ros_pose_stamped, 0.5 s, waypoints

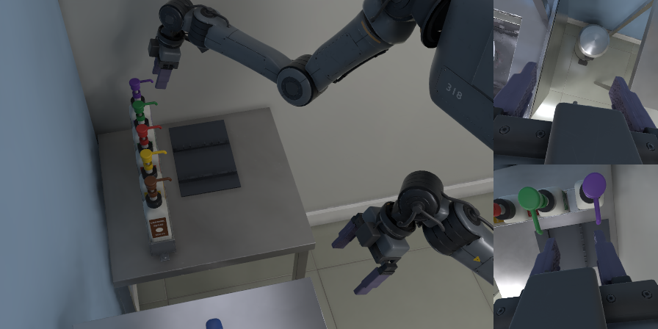R 335 -763 1075, 28 -12 -95, -39 -92 0, 46. L 350 -3 1184, 47 -14 -87, -30 -96 0, 94. Base. Camera 864 371 2243, -36 -51 -78, -81 58 0
right_pose: {position: {x: 0.3351, y: -0.7633, z: 1.0747}, orientation: {x: 0.969, y: -0.196, z: 0.150, w: 0.030}}
right_gripper: {position: 0.0455}
left_pose: {position: {x: 0.3495, y: -0.0026, z: 1.1837}, orientation: {x: 0.956, y: -0.145, z: 0.253, w: 0.037}}
left_gripper: {position: 0.0940}
base: {forward: 0.0000, left: 0.0000, turn_left: 0.000}

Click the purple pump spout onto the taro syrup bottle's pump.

right_pose: {position: {x: 0.3152, y: -0.7076, z: 1.0536}, orientation: {x: 0.969, y: -0.195, z: 0.149, w: 0.028}}
left_pose: {position: {x: 0.3497, y: -0.0029, z: 1.1838}, orientation: {x: 0.956, y: -0.145, z: 0.254, w: 0.038}}
base: {forward: 0.0001, left: 0.0002, turn_left: 0.000}
